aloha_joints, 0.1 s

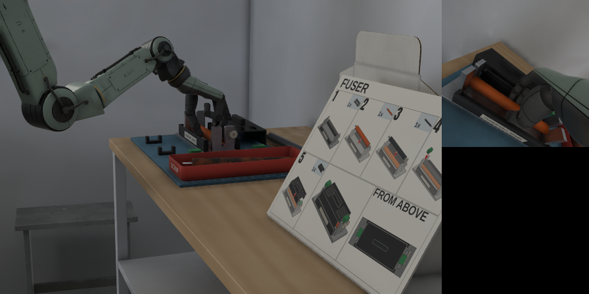R joints -24 17 97 -20 -76 28, 667 202 50, 10 -1 -99, 99 -10 10, 25, tips 20 33 148, 31 77 150, 9 77 150, -13 51 67. Torso joints 646. Base. Camera -44 -1432 411, 41 89 -22, 91 -42 1
[-0.417, 0.295, 1.694, -0.349, -1.325, 0.482, 0.21, 0.020, 0.033, 0.148, 0.031, 0.077, 0.150, 0.009, 0.077, 0.150, -0.013, 0.051, 0.067, 0.646, 0.000, 0.000, 0.000]

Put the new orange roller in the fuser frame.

[-0.410, 0.316, 1.731, -0.346, -1.362, 0.457, 0.28, 0.020, 0.030, 0.149, 0.031, 0.079, 0.150, 0.009, 0.080, 0.150, -0.013, 0.050, 0.068, 0.646, 0.000, 0.000, 0.000]
